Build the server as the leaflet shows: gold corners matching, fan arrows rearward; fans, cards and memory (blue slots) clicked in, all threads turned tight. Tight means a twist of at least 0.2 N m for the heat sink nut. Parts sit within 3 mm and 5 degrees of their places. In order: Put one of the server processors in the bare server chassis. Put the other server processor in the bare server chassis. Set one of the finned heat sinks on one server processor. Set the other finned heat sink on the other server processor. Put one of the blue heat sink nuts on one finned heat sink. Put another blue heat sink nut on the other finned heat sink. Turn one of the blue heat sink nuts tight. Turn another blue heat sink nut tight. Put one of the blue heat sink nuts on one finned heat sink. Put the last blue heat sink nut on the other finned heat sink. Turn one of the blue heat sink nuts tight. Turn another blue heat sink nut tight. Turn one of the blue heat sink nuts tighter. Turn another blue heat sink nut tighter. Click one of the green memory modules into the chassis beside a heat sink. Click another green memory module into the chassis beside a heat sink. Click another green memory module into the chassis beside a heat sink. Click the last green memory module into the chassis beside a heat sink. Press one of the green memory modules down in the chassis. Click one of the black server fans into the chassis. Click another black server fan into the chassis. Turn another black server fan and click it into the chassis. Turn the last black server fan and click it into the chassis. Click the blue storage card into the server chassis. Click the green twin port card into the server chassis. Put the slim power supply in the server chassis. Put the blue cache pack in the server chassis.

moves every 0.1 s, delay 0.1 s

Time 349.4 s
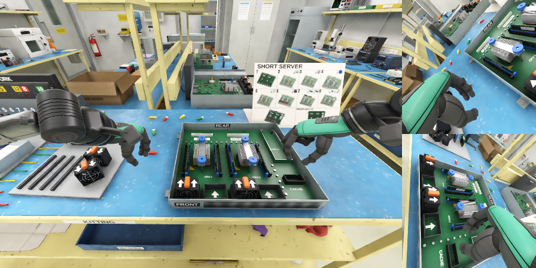C537 R569575322500600500423500564023t515528625i523565626m506566625r490540566l479540559e631535236 L457577323497600503482502402022t515472625i523435626m507434626r490460566l479460560e381534252

L468500513499464500500e503496508
L469500513500465500500
L469500514500465500500
L469500513499464500500
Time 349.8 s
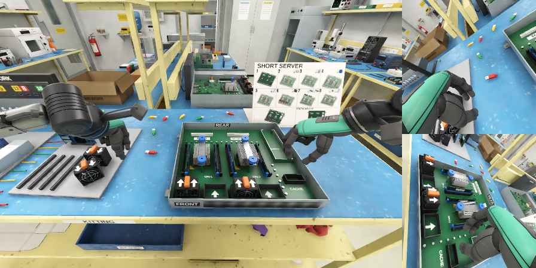C537 R569574322500600500423500564023t515528625i523565626m506566625r490540566l479540559e631535235 L444576328498600501532502405022t515472625i523435626m507434626r490460566l479460560e382533254

L468500513499464500500
L468500513500465500500
L468500513500465500500e510498515
L469500513500465500500e511497516
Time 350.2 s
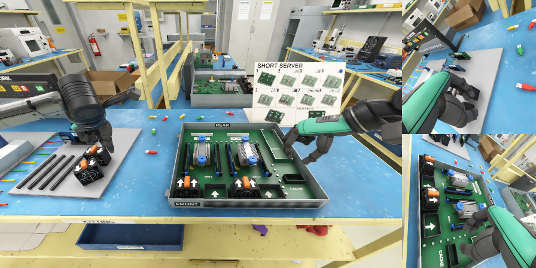C537 R569574322500600500423500564023t515528625i523565626m506566625r490540566l479540559e631535235 L430576333499600500574501433022t515472625i523435626m507434626r490460566l479460560e385534260

L469499513500465500500
L469500512500465500500
L472500511501469501500e511498514
L477500509501475501500e510495512
